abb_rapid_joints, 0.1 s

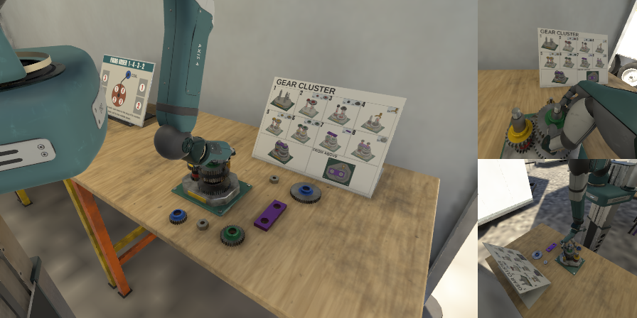R joints -35 75 127 -72 50, 373 264 114, 2 58 -82, 100 -4 0, 26, tips 16 18 107, 16 76 107, 6 43 69. Torso joints 903. Base. Camera 174 -351 529, 35 77 -53, 90 -43 -2
MoveAbsJ [-35.2,75.0,127.3,-71.6,49.5], vmax, fine, tool0;
g_MoveTo 26.2;
Set_thumb [16.2,18.1,107.2];
Set_index [16.3,75.6,107.5];
Set_middle [6.1,43.0,69.4];
Set_torso [902.6];
Set_base [0.0,0.0,0.0];

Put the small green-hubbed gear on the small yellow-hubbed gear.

g_MoveTo 25.8;
Set_thumb [16.3,17.9,107.1];
Set_index [16.4,75.2,107.5];
Set_middle [6.1,43.3,73.6];
Set_base [0.1,0.0,0.0];
